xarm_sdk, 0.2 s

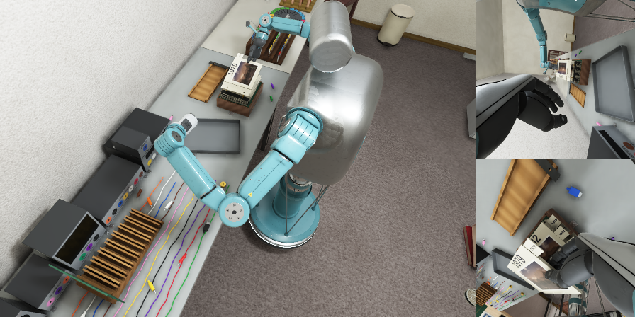R 480 -311 185, -7 99 -12, 0 -12 -99, 1, tips 16 37 124, 24 53 126, 7 53 125. L 468 293 301, 60 -33 -73, 25 94 -21, 15, tips 15 -32 125, 24 -62 125, 6 -62 126. Base. Camera 5 820 1110, 22 -51 -83, -88 -46 5
right.set_servo_cartesian([479.6, -310.6, 185.0, -96.7, 0.3, 4.3])
right.set_gripper_position(6)
right.move_thumb(15.9, 37.3, 123.9)
right.move_index(24.4, 52.9, 125.7)
right.move_middle(6.6, 53.1, 124.9)
left.set_servo_cartesian([468.1, 293.2, 300.6, -163.8, 40.5, 175.7])
left.set_gripper_position(135)
left.move_thumb(15.1, -31.6, 124.6)
left.move_index(23.9, -61.7, 125.5)
left.move_middle(6.1, -62.1, 125.6)
base.move(0.0, 0.0, 0.0)

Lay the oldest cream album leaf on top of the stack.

right.set_servo_cartesian([481.7, -312.6, 176.1, -96.4, 0.6, 4.0])
right.set_gripper_position(0)
right.move_thumb(18.4, 54.2, 117.2)
right.move_index(22.4, 45.7, 123.1)
right.move_middle(6.0, 47.7, 122.5)
left.set_servo_cartesian([468.1, 293.1, 300.7, -163.8, 40.5, 175.6])
left.move_thumb(14.8, -32.0, 125.1)
left.move_index(23.7, -61.8, 125.9)
left.move_middle(6.1, -62.2, 125.7)
base.move(0.0, 0.1, 0.0)
